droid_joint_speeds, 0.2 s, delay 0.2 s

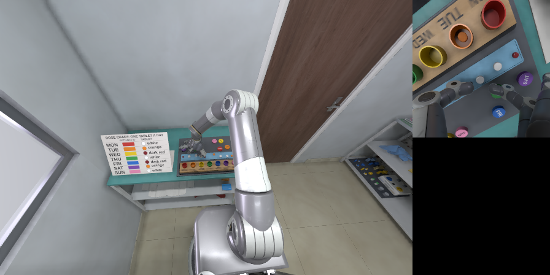R joints 4 56 25 98 -45 34 -20, 616 169 47, 6 7 -100, 60 80 9, 28, tips 0 -27 158, 30 124 157, 0 24 160, -30 125 157. Torso joints 875. Base. Camera 17 149 921, 65 -6 -76, -10 -100 0

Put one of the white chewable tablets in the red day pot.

[-0.02, 0.06, -0.03, -0.03, -0.01, -0.04, 0.02, 0.82, 0.000, 0.000, 0.000, 0.000, 0.000, 0.000, 0.000, 0.000, 0.000, 0.000, 0.000, 0.000, 0.000, 0.000, 0.000, 0.00]
